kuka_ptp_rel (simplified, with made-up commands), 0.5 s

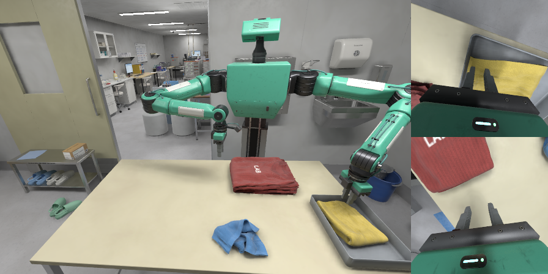R joints 79 43 -96 133 -106 85 -1, 383 -136 200, 0 0 -100, 100 4 0, 41. L joints 70 77 -105 111 76 -63 -31, 417 445 65, -7 -2 -100, 93 36 -8, 22. Torso joints 747. Base. Camera 1206 69 679, -86 -30 -42, -31 95 -4

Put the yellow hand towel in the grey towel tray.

L: PTP_REL {A1 0.37, A2 -0.38, A3 0.80, A4 -0.70, A5 0.11, A6 -0.20, A7 1.16}
L: GRIP(40.0)
